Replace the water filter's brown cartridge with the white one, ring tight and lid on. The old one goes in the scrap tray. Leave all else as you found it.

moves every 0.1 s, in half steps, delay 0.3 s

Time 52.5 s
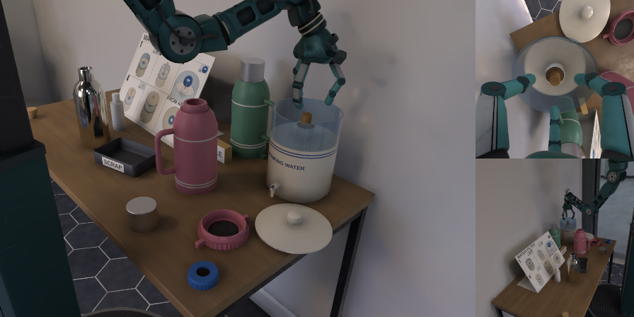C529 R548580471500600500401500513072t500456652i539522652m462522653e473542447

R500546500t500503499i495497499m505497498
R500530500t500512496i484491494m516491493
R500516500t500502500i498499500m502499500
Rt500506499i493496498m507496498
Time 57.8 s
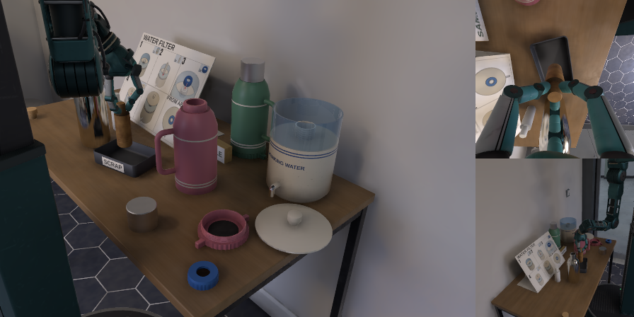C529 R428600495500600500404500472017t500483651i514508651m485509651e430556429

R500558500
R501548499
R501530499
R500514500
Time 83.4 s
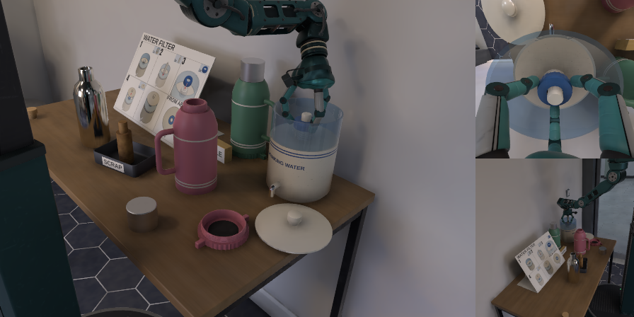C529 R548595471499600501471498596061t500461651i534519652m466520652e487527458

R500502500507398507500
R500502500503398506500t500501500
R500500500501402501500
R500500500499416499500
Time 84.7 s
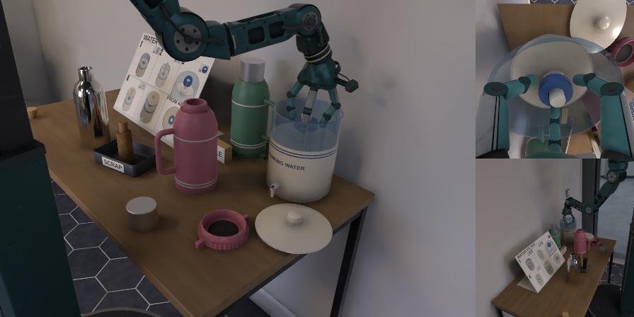C529 R548595471488599498403488479068t500458653i537521652m464521653e476541445

R500500500499502501500t500504499i495497499m505497499
R500500500499506501500t500513496i484490495m517490494
R500500500500518500500t500522492i472484488m528484487
R500500500500536500500t500527489i466480483m533481482
R499500499500570500500
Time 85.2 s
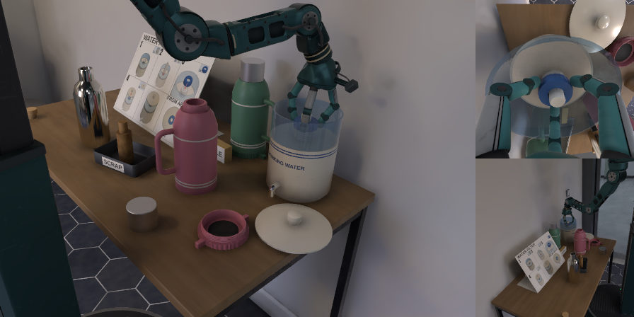C529 R548595471488599497403488480056t500464653i532519652m469518653e477540445

R499500499500600500500i468481484m531482484
R499500499500616500500t500524490i469482485m530483485
R499500499499620501500i470483485m529483485
R497500500499620501500
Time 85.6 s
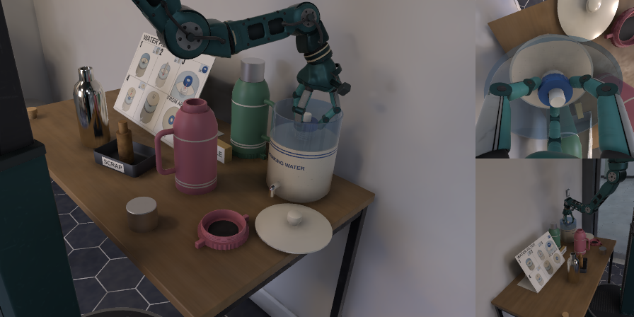C529 R548596471488599502402488517052t500466652i531518652m471517652e477540447

R497500500500620500500t500523491i471483486m528483486
R499500501500620500500
R497498503501620501500
R499498504501620501500
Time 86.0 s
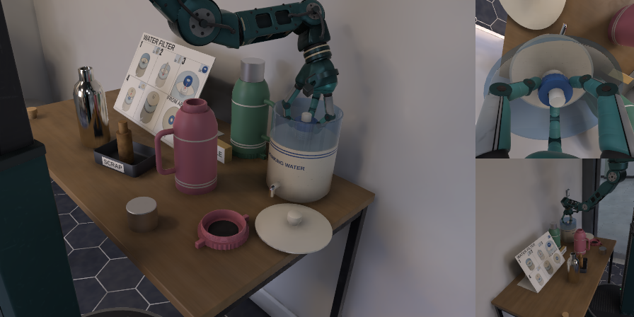C529 R548596471494599510449488585052t500466652i531518652m471517652e482534451

R499500504501620501500
R499498504501620501500
R501498504501620501500
R501500504501620501500
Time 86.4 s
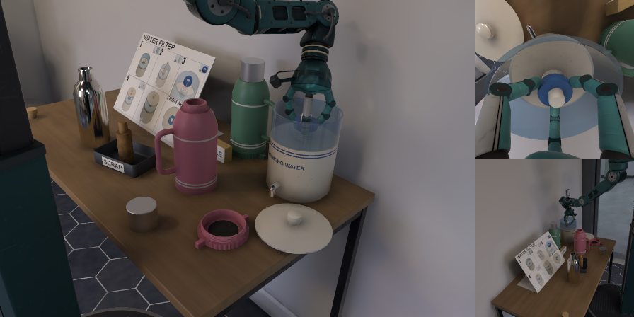C529 R548596471504599511532488594052t500466652i531518652m471517652e491525454

R501498504501620499500
R503498506501620499500
R504500504501620499500
R504500504503620497500i472483486
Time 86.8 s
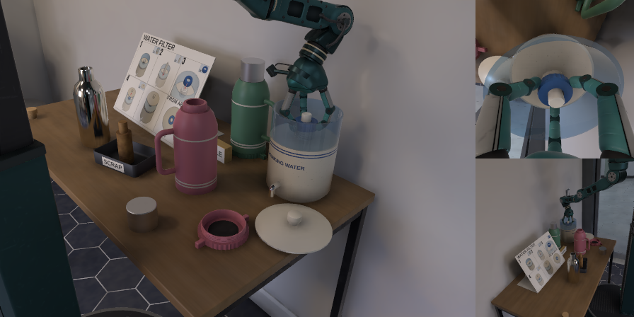C529 R548596471511599503592488537052t500466652i531518652m471517652e500513454

R504498504503620497500t500522491i472483486
R506498503503620497500i472483486
R506500503501620499500i472482486
R504500501501620499500
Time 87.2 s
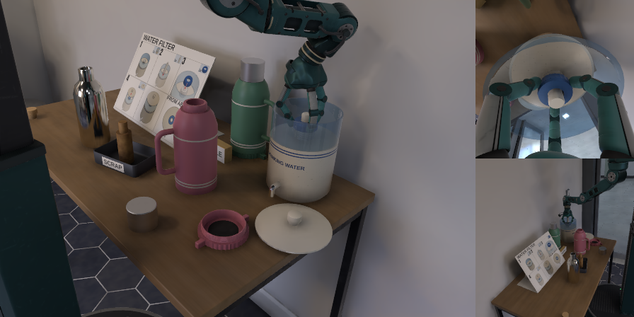C529 R547596471511599493588487455052t500466652i531518652m471517652e497520449

R506500500500622497500t500523491i471482486m529483485
R506500500500622497500t500524491i471482485m529483485
R504500499500620497500i471482485
R504500499500618497500i471482485
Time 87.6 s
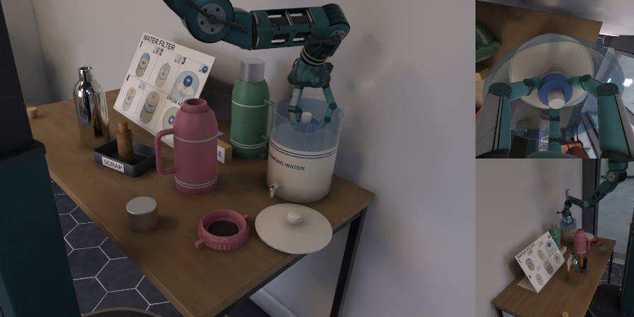C529 R548596471502599488522488403052t500466652i530518652m471517652e489531444

R504498499499614499500i471482485
R503498500499594499500t500523491i471482485
R501498499499570499500i471482485
R501498499500538500500i471482485
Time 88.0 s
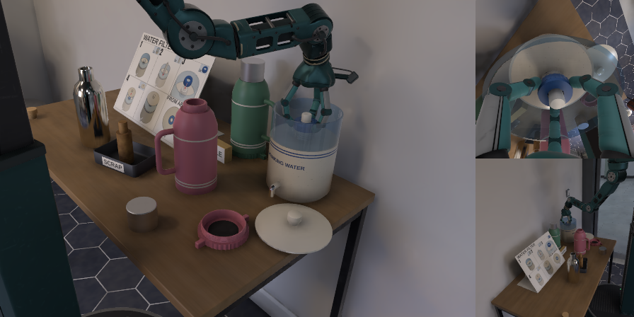C529 R548596471492599490441488420052t500466652i530518652m471517652e480539443

Ri471482485
Ri471482485
Ri471482485
Rt500518494i478486490m522486490
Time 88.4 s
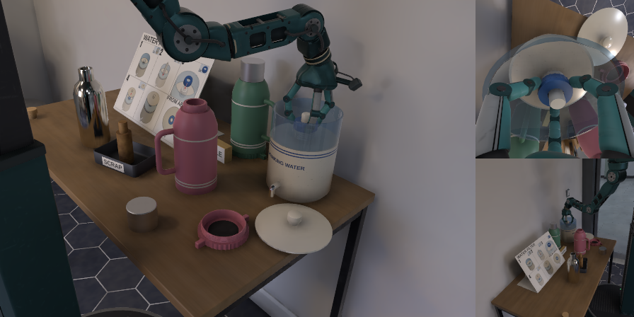C529 R548596471489599494413488452052t500466652i531518652m471517652e477541444

Rt500506499i492495498m508495498
Rt500499500i501500500m499500500
R500498500500498500500t500499500
R500500500500492500500t500498500i501501500m499501500
R500500500500472500500t500498500i501501500m499501500
R499500501499450501500t500495500i504502500m496502500
R497502500499420501500t500495500m495503500
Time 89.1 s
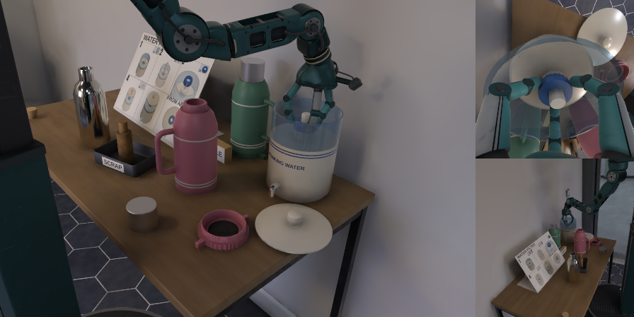C529 R548596471490599494413488452056t500465652i532519652m468518652e477541444

R497502500500396503500t500496500
R497500500501384501500m498501500
R499498501501382501500t500499500
R499500499500382500500
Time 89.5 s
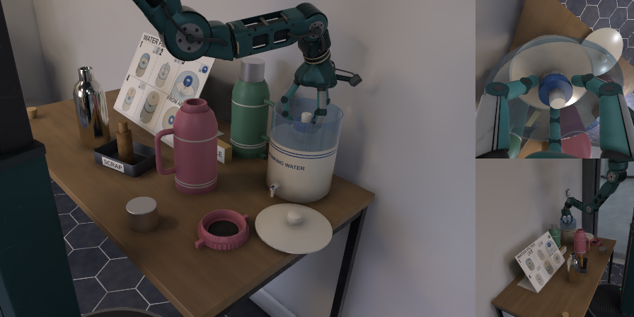C529 R548596471492599490435487425064t500460652i535520652m465520652e479540443

R500500500500382500500
R500500500501382501500
R500498500501382501500
R499498499500382500500
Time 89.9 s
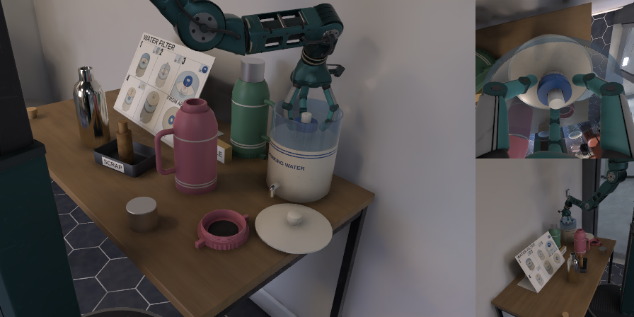C529 R548596471502599487513487402068t500458652i536521652m463521652e486534443

R497500500499382501500
R499500501499382501500
R500498500500382500500
R500498500500382500500
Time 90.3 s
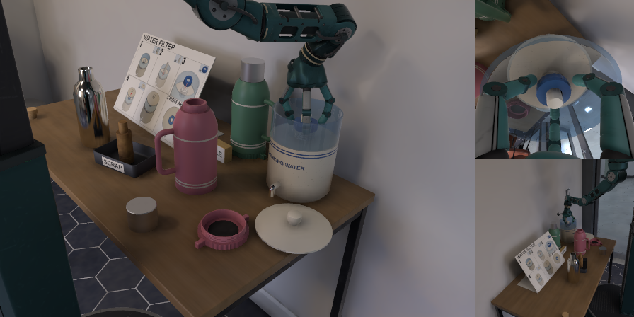C529 R548596471511599493583487445068t500458652i536521652m463521652e494524447

R499498499499382501500
R500498500499382501500
R500500500500382500500
R501500501500382500500
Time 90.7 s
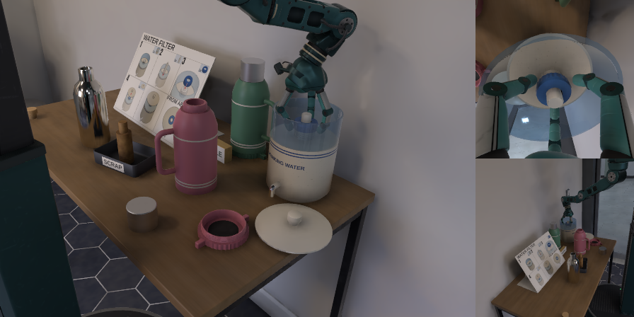C529 R548596471512599504596487526068t500458652i536521652m463521652e499515452

R500502500499382499500
R500500500499382499500
R500502500500382500500
R500500500500382500500
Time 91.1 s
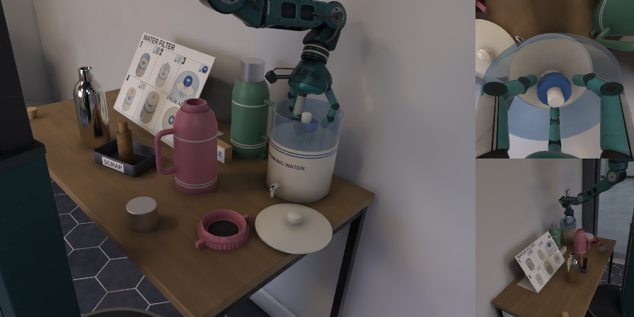C529 R548596471505599512543487589068t500458652i536521652m463521652e494521455

R500500500500382500500
R499500501501382499500
R501500501501382499500
R500500500500382500500
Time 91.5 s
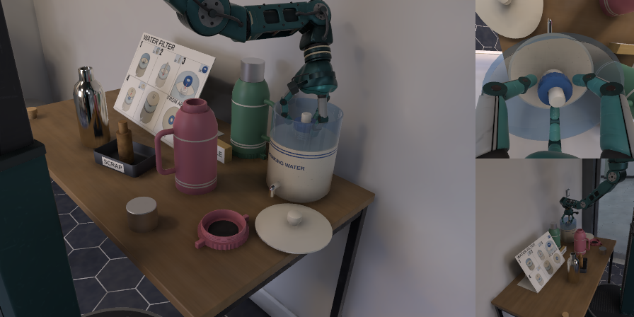C529 R548596471494599512461487591068t500458652i536521652m463521652e485531453

R500500500500386500500
R500502500501408499500
R501500501501432499500
R500500500501464499500
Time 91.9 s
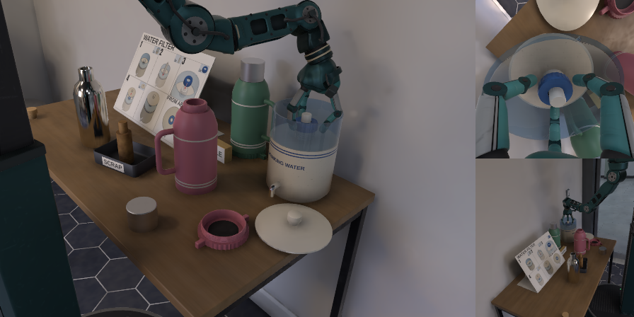C529 R548596471487599504406487530068t500458652i536521652m463521652e479538448

hold
R499500499500498500500
hold
hold
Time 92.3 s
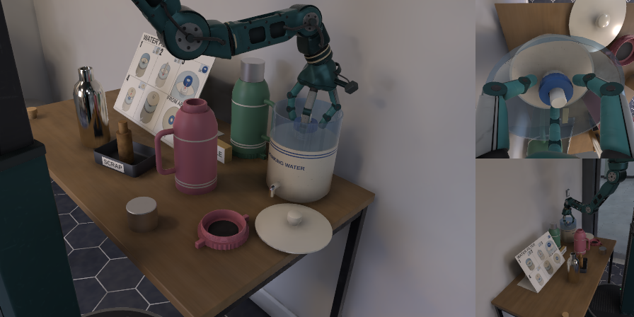C529 R548596471488599497403487480068t500458652i536521652m463521652e477540445

Rt500502500i498499500m502499500
R500500500500502500500t500508500i493496500m507496500
Rt500502500i497498500m503498500
R500500500500506500500t500511498i486492496m515492496
R500500500500518500500t500502500i501500500m503499500
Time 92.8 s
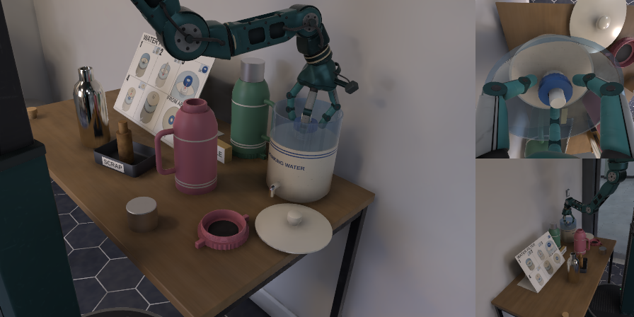C529 R548596471488599497403487479067t500458652i536521652m463521652e477540445

R500500500500536500500t500503501m499500501
R500500500500570500500t500507498i488493497m512493496
R499502499499600501500t500518493i474485489m526485488
R499502499499616501500t500527488i464479481m534480481
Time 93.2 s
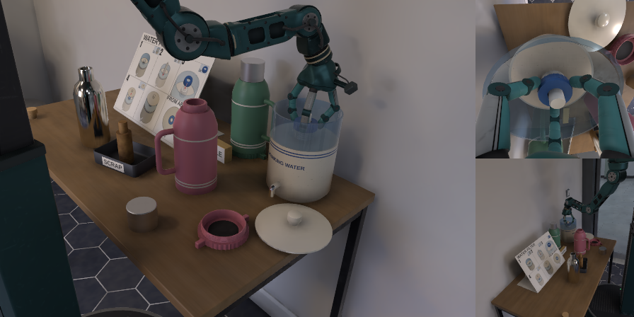C529 R548596471487599498402487485055t500465652i531518652m469518652e477540445

R499500499500620500500t500526489i466480482m532482483
R497500500500620500500
R497498500500620500500t500525490
R497498500500620500500m531483484
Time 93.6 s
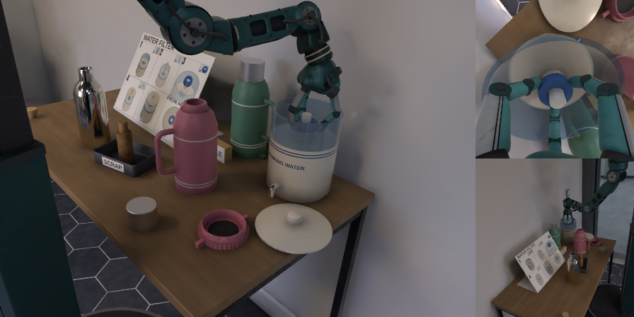C529 R548596471488599506412487546052t500466651i531518652m471517651e479538449

R497500503500620500500
R497498503500620500500
R499498504501620501500t500524490i467481483m530483485
R499498504501620501500
